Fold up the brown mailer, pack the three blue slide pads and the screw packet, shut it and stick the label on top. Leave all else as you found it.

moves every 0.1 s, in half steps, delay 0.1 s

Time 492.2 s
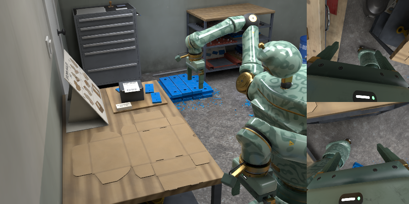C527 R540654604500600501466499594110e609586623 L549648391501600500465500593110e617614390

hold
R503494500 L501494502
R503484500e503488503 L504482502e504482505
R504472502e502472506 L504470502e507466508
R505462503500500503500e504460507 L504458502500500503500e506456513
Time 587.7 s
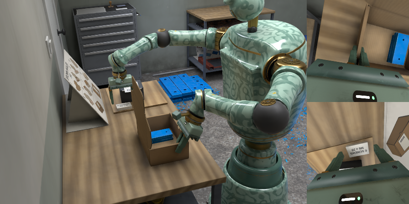C527 R449668589500600500403500475092e503602636 L509667482455588488475500597009e569602428

R500544500
R500528500
R503512500
R502502499
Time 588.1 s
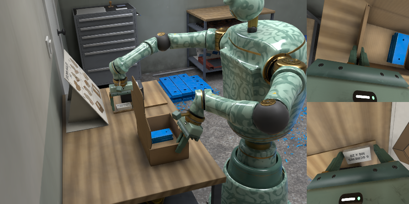C527 R449676589500600500403500475092e503606635 L509667482455588488475500597009e569602428

R500500500
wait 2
R501498502500500500460
R500498500500500500460
R500498500500500500460
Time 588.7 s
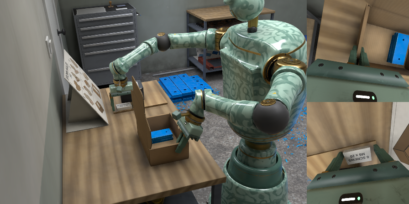C527 R449676589500600500403500475074e503606635 L509667482455588488475500597009e569602428

R502500499500500500490
R503474500500500500490
R503432500500500500490
R503404500
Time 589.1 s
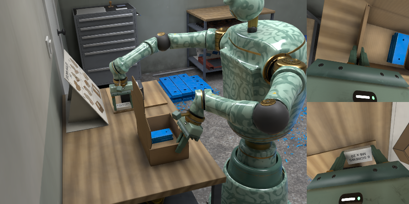C527 R449674589500600500403500475074e503605635 L509667482455588488475500597009e569602428

R504398499
R513414494500506500500
R528436487500516500500
R543462476502524499500
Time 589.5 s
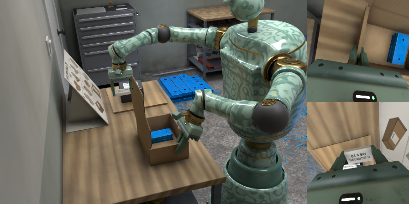C527 R451654588499600500403499477074e504595637 L509667482455588488475500597009e569602428

R555484469502530499500e507466505
R564496464500536497500e507470505
R567498464500538497500e505478503
R567500464499536498500
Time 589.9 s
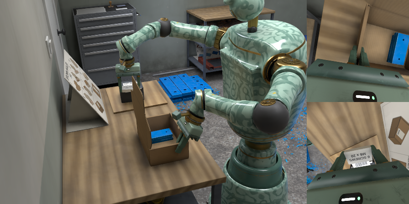C527 R462649581499600500400499499074e505588639 L509667482455588488475500597009e569602428

R565500465499536498500
R562498462502536499500
R560500459502536499500
R552500453499536498500
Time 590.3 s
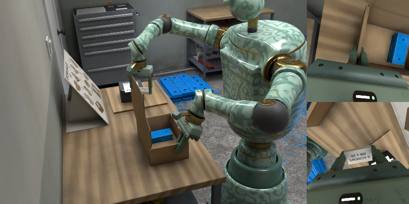C527 R475649573499600500404499527074e506584638 L509667482455588488475500597009e569602428

R542500451499538498500
R533500446500536500500
R523500438500536500500
R515498432499536498500
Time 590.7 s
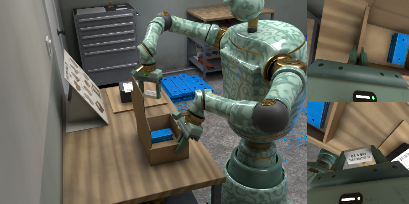C527 R485649562499600501415499553074e505579630 L509667482455588488475500597009e569602428

R510500428499536498500
R506500427500536500500
R504500428500536500500
R504500428498536501500
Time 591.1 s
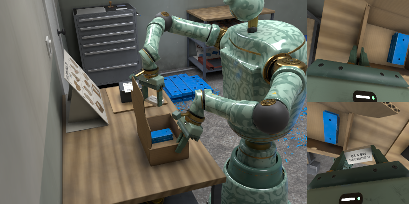C527 R487650546500600501433500575074e504577614 L509667482455588488475500597009e569602428

R504500425498536501500
R506500427500534500500
R504502428500534500500
R503514436498532501500
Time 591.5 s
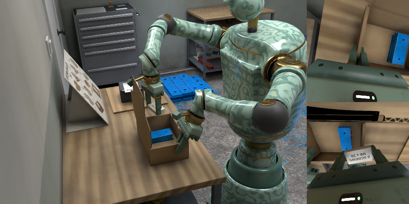C527 R487650530500600501456499590074e506576597 L509667482455588488475500597009e569602428

R502534451498524501500
R501560470498514501500
R500586487498506501500e496546477
R500582497497502500500
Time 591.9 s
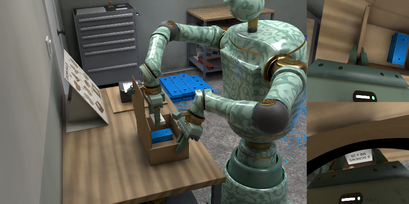C527 R488657519500600501474499597074e508582585 L509667482455588488475500597009e569602428

R501554502
R500526503
R501508502
hold
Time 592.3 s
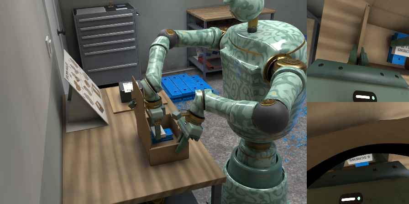C527 R488670518500600500475500597074e507589583 L509667482455588488475500597009e569602428

hold
hold
R501502502500500500513
hold
hold
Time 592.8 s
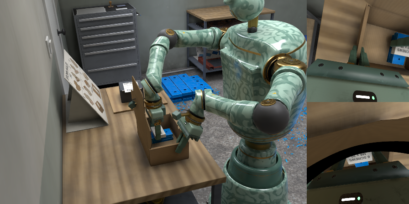C527 R488670519500600500475500597082e507589583 L509667482455588488475500597009e569602428

R500498500
R500476500
R500440500
R501416502
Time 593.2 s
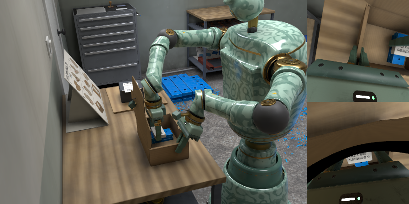C527 R488669519500600500475500597087e507588584 L509667482455588488475500597009e569602428

R501414502
R500432500
R500464500e500494503
R500486500
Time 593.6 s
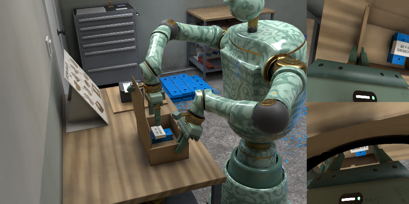C527 R488652518500600499475500597087e508579586 L509667482455588488475500597009e569602428

hold
hold
R488496532487502503460
R476494561472506508460
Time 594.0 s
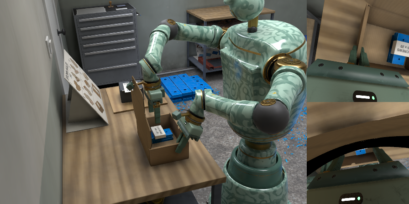C527 R488650518500600500475500597087e508579586 L509667482455588488475500597009e569602428

R470492573465508509460
R472490569465508509460
R472490566465508509460
R472492569465506509488
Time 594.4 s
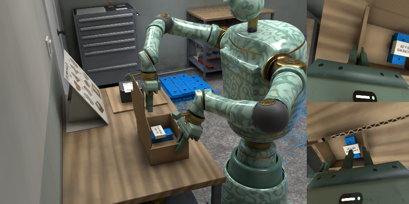C527 R482649532493597477479521595013e503578613 L509667482455588488475500597009e569602428

R473492570465506509500
R471490567467508507500
R464488560467508507500
R458490546467508507500
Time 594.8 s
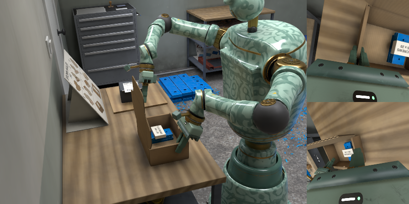C527 R476647548484587453482544588000e507585641 L509667482455588488475500597009e569602428

R440490522465508509500
R428492499467506510500
R437494475472506508500e491528489
R456494458480506504500
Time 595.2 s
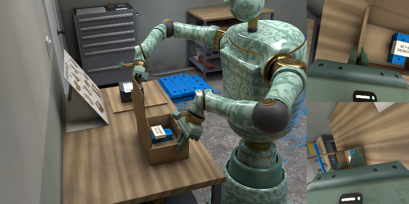C527 R463645553476571434482564575000e511595653 L509667482455588488475500597009e569602428

R488498439487504503500
R518502432
R543500461
R558498497
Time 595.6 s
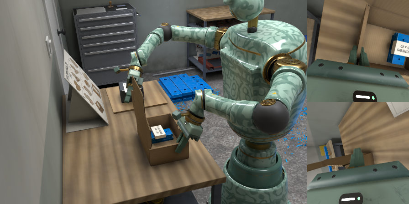C527 R459645542472563427482571568000e507597645 L509667482455588488475500597009e569602428

R565500505
R564500492
R560500472
R551500459
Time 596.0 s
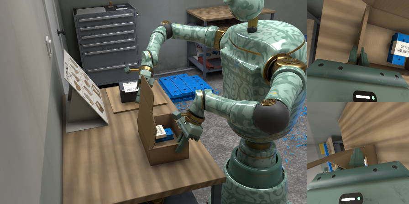C527 R472645541472563427482571568000e508595648 L509667482454588489476500597009e570602428

R540500445
R526500435
R508500433
R492500433e481494435
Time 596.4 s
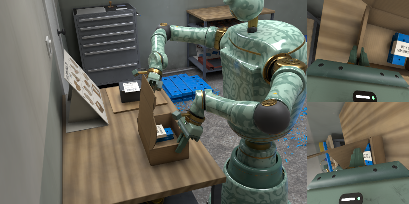C527 R480645530471563428482571569000e505596640 L509667482454588489475499597009e570602428

R475500440
R468498454
R478498474
R495498497
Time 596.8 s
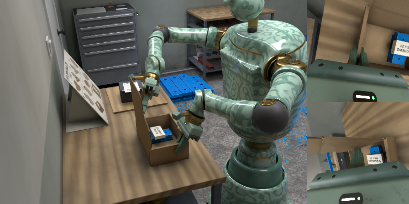C527 R475645518472563427482571568000e501595628 L509667482455588488474500596009e569602428

R520500523
R541500544
R544500557
R536500564
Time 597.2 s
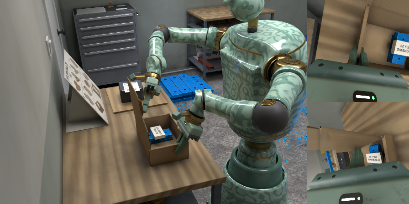C527 R480645523472563427482571568000e503596636 L509667482455588488474500597009e569602428

R523500564
R515500561
R508500540
R504500520
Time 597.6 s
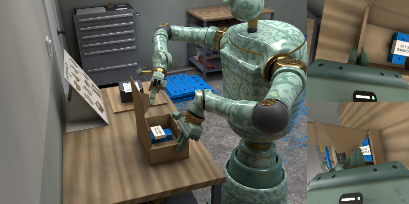C527 R485645535472563427482571568000e507597646 L509667482455588488474500597009e569602428

R502500506
hold
hold
R501500502504500502532 L500500500500500500513
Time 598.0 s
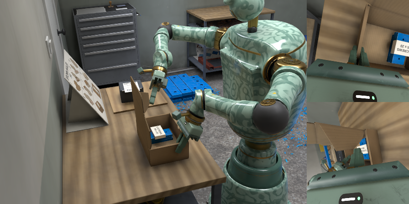C527 R485645538472563427482571568000e508597648 L509667482455588488474500597009e569602428

R508506503517500504500e494474484 L500502500
R516512507528500508500e491458471 L503494500
R521512509536500511500e489456462 L511458498
R522512510536500511500e489458454 L517422496504500502500
